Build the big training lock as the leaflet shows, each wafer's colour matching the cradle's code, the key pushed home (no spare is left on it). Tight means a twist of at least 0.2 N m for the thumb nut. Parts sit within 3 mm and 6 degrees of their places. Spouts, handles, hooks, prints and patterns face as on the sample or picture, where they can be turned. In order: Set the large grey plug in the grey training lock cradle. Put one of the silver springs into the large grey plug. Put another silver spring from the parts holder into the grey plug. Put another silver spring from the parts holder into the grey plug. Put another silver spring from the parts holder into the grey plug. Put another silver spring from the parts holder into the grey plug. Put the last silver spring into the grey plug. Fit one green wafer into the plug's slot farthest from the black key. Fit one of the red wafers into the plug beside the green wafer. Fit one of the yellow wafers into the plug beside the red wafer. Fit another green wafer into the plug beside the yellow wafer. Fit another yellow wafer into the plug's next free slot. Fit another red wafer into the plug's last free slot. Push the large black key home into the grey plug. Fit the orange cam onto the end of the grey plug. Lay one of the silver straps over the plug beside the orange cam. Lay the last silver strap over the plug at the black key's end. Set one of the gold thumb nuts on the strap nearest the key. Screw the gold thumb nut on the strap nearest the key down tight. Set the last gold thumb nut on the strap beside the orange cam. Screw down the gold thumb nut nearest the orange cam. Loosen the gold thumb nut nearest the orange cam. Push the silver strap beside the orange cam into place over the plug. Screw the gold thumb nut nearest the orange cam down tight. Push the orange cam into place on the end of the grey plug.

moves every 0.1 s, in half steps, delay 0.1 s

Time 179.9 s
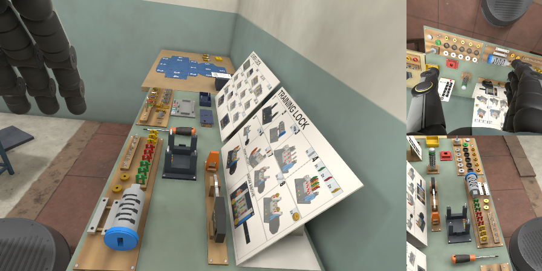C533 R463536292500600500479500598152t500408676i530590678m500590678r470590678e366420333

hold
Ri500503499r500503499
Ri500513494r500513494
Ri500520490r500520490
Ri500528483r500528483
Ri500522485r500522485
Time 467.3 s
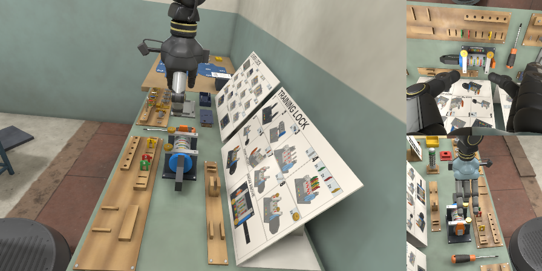C533 R492572394500600500497500600060t500458666i530617664m500540669r470625656e405436357

Ri500505496
Ri500505496
Ri500505496
Ri500504496
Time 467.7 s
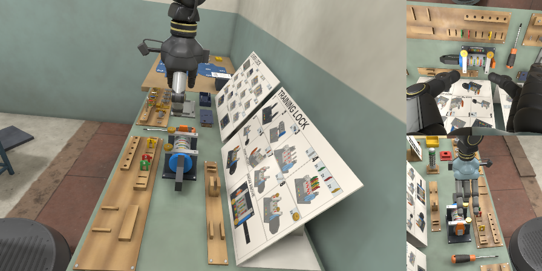C533 R492572394500600500497500600060t500458666i530622660m500540669r470625656e405436357

Ri500503497
hold
hold
hold
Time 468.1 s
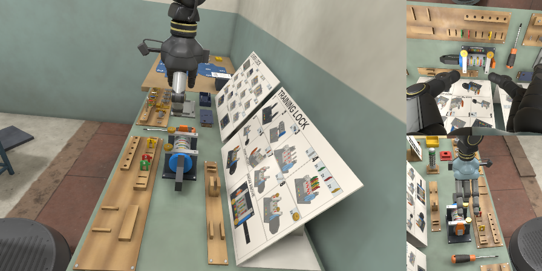C533 R492572394500600500497500600060t500458666i530624657m500540669r470625656e405436357

hold
hold
hold
hold
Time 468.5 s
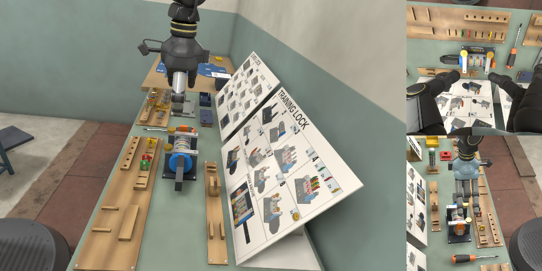C533 R492572394500600500497500600060t500458666i530624657m500540669r470625656e405436357

hold
hold
hold
hold
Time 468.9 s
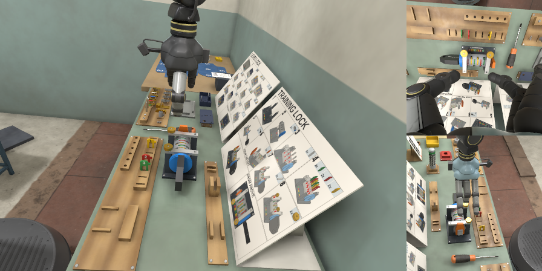C533 R492572394500600500497500600060t500458666i530624657m500540669r470625656e405436357

done
